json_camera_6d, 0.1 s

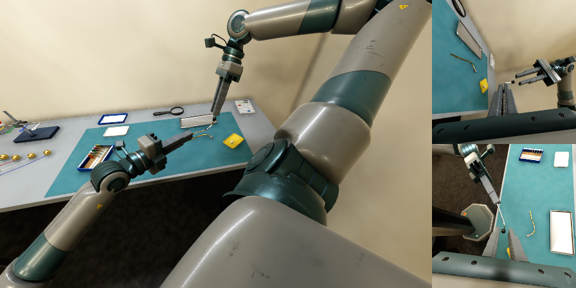R -3 -125 555, -30 84 44, -23 -51 83, 24. L -100 -31 536, 65 -45 61, 14 -72 -68, 4. Camera 530, 0 -70 -71
{"right": {"position": [-0.003, -0.125, 0.555], "rotation": [-0.925, -0.149, -0.348, -0.228, -0.514, 0.827], "gripper": 0.024}, "left": {"position": [-0.100, -0.031, 0.536], "rotation": [-0.744, -0.533, 0.404, 0.142, -0.716, -0.684], "gripper": 0.004}}

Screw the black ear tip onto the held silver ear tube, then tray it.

{"right": {"position": [-0.017, -0.122, 0.576], "rotation": [-0.878, -0.116, -0.464, -0.384, -0.407, 0.829], "gripper": 0.024}, "left": {"position": [-0.108, -0.032, 0.550], "rotation": [-0.695, -0.666, 0.271, 0.306, -0.615, -0.727], "gripper": 0.000}}
